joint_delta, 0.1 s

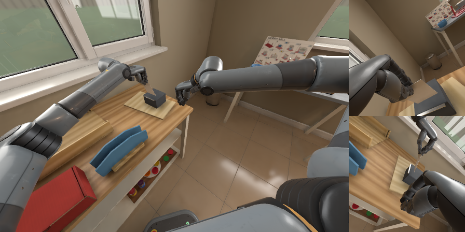R joints 100 84 -101 124 83 -38 31, 571 -161 197, 0 1 -100, 82 57 1, 0, tips 17 40 123, 24 52 125, 6 50 125, -13 52 121. L joints 70 34 -50 69 70 -42 2, 784 10 220, 27 -25 -93, -70 62 -37, 0, tips 17 -38 123, 24 -49 125, 6 -51 125, -13 -47 120. Torso joints 610. Base. Camera 130 -19 567, 69 -16 -71, -22 -97 0

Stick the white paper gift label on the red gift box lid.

R500500500500499499501500t501503499i500497499m500500500r499501500 L460577476674340403756500t502485495i499510496m500504498r500500500 B500500500
